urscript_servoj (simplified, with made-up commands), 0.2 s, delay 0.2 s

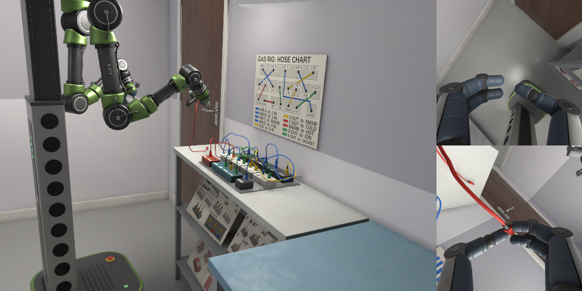R joints 11 -1 126 23 -84 -98, 540 -136 1145, 42 83 -37, -55 56 62, 3, tips 0 -11 129, 12 11 131, -12 8 129. L joints 26 -14 140 27 -110 100, 358 341 1058, 11 33 -94, 48 -84 -24, 16, tips 0 17 130, 12 -16 131, -12 -16 130. Torso joints 743. Base. Camera -287 -1556 1334, 54 81 -24, 84 -55 3
right: servoj([0.1837, -0.0238, 2.1998, 0.4096, -1.4584, -1.7039])
right: rq_move(249)
right: set_thumb([0.000, -0.011, 0.129])
right: set_index([0.012, 0.011, 0.131])
right: set_middle([-0.012, 0.008, 0.129])
left: servoj([0.4520, -0.2462, 2.4518, 0.4753, -1.9119, 1.7485])
left: rq_move(223)
left: set_thumb([0.000, 0.017, 0.130])
left: set_index([0.012, -0.016, 0.131])
left: set_middle([-0.012, -0.016, 0.130])
set_torso([0.743])
set_base([0.000, 0.000, 0.0000])

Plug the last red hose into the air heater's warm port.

right: servoj([0.2319, -0.1321, 2.2067, 0.5144, -1.3992, -1.3121])
right: rq_move(255)
right: set_thumb([0.000, -0.006, 0.127])
right: set_index([0.012, 0.004, 0.127])
right: set_middle([-0.012, 0.004, 0.126])
left: rq_move(222)
left: set_thumb([0.000, 0.018, 0.130])
left: set_middle([-0.012, -0.015, 0.131])
